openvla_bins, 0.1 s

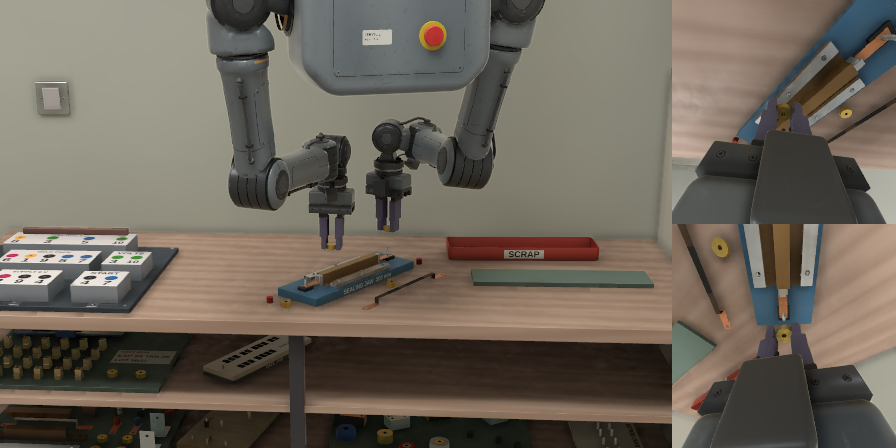R 120 2 2274, 0 96 27, -85 -14 51, 22. L -9 43 2198, 0 96 26, 98 5 -18, 22. Base. Camera 713, -1 -96 -27

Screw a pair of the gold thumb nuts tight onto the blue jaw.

128 130 128 128 128 128 0 130 130 129 128 128 128 0 128 128 128
